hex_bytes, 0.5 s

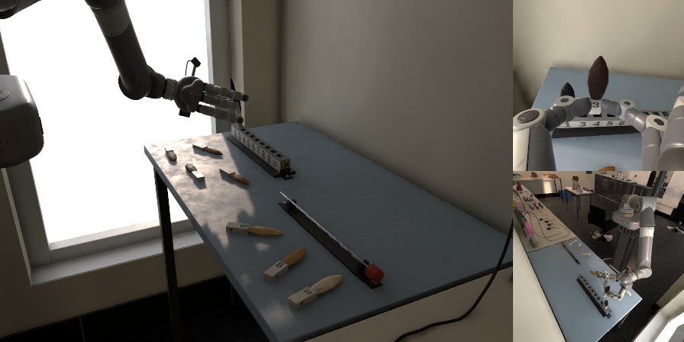R -69 370 1330, 93 31 21, 27 -16 -95, 12, tips 0 -22 157, 30 123 159, 0 13 160, -30 121 160. Camera 500, -1 40 92, 100 2 0

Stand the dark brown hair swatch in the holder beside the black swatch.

79E7428C59098A37C5FFF800800800800800800800800800800800800
